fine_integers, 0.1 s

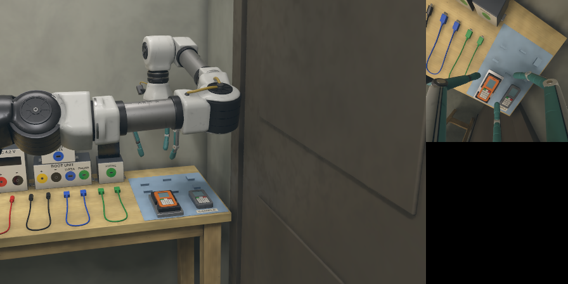R 427 -517 941, 0 0 -100, 1 -100 0, 89, tips 0 -51 199, 44 25 200, -44 26 199. Base. Camera -1050 -264 1407, 92 -26 -28, -27 -96 1
42721,-51660,94085,-31415,-196,4,8945,0,-5108,19942,4406,2543,19957,-4450,2577,19930,0,0,0

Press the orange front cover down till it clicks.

done
